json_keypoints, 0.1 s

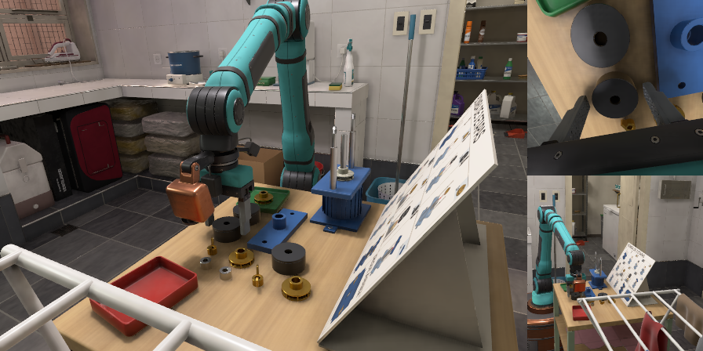R 732 -91 828, 0 0 -100, 32 95 0, 74. Camera 1333 107 1170, -91 -18 -36, -18 98 -5
{"arm": {"points": [732.2, -90.8, 947.8, 717.0, -135.2, 827.7, 747.0, -46.1, 827.8]}}

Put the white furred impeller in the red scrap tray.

{"arm": {"points": [728.5, -82.1, 985.3, 713.6, -126.7, 865.4, 743.6, -37.6, 865.3]}}
